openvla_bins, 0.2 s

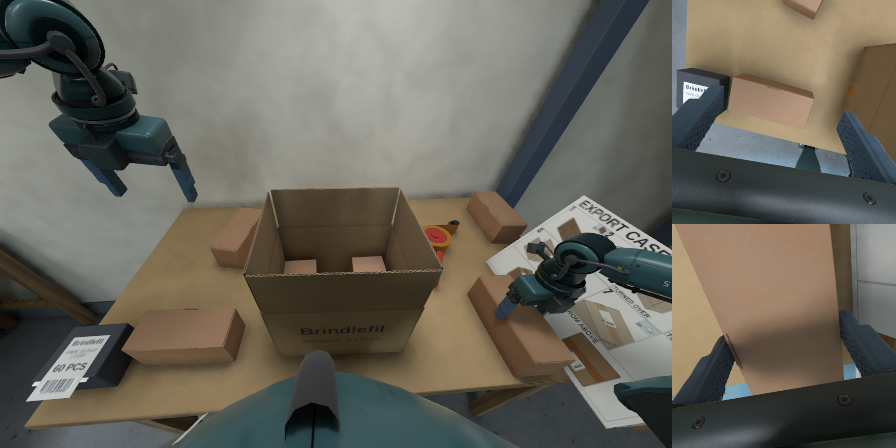R 438 209 531, 0 76 65, 100 -4 5, 88. L -302 -56 373, -15 62 77, 99 7 14, 100. Base. Head -4 41. Camera 597, 0 -75 -66

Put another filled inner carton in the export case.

127 114 116 129 128 128 176 128 128 128 128 128 128 233 128 128 128 128 128
